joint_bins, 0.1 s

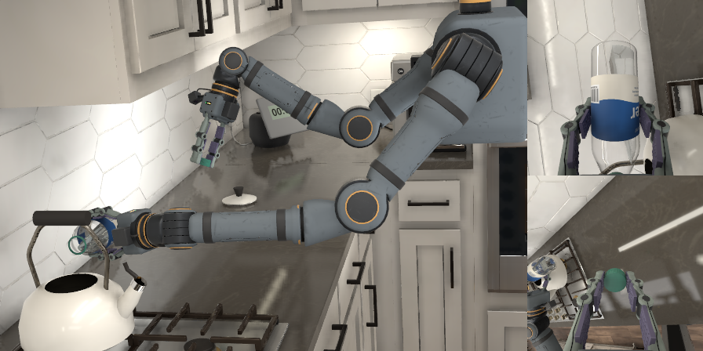R joints 48 -10 77 10 -105 -141, 663 -76 254, 31 31 -90, -41 -81 -42, 34. L joints 34 16 56 83 -32 15, 787 277 189, 92 -35 -17, -14 11 -98, 61. Torso joints 873. Camera 90 1671 678, 23 -94 -25, -97 -22 -8

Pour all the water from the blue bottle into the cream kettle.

128 128 128 128 128 128 48 128 128 127 133 128 127 122 128
